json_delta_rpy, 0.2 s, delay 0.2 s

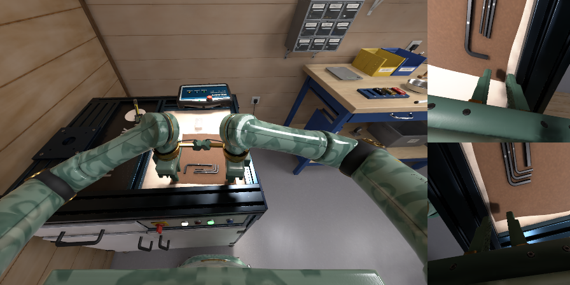R 376 -58 949, 0 1 -100, 100 -4 0, 27. L 382 129 948, 0 1 -100, -100 2 0, 26. Base. Head 0 49. Camera 139 0 1387, 66 0 -75, 0 -100 0

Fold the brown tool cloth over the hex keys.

{"right": {"position": {"x": 0.2, "y": 1.4, "z": -1.3}}, "left": {"position": {"x": 0.7, "y": 0.7, "z": -0.8}}}
